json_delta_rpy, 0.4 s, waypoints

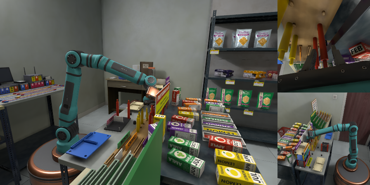R 642 419 99, 53 -25 -81, 43 90 0, 42. Base. Camera 1304 -169 458, -79 56 -24, 57 82 1

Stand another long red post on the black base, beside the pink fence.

{"arm": {"position": {"x": 0.2, "y": -0.1, "z": 0.6}, "rotation": {"roll": -0.1, "pitch": 0.1, "yaw": -0.1}, "grip": 0.00}, "base": {"forward": 0.0, "left": -0.1, "turn_left": 0.0}}
